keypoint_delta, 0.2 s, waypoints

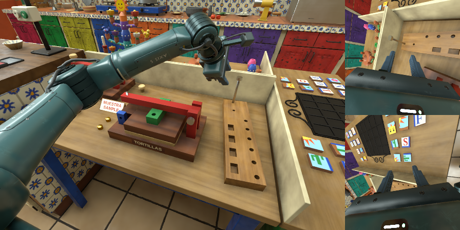R 424 196 205, 26 85 45, -22 51 -83, 52. L 175 222 500, 54 70 47, -21 65 -73, 41. Base. Head 20 38. Camera 426, 0 61 79, 100 0 0

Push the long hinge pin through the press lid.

R500500500 L520504532535478493498493507 B500500500 E500500
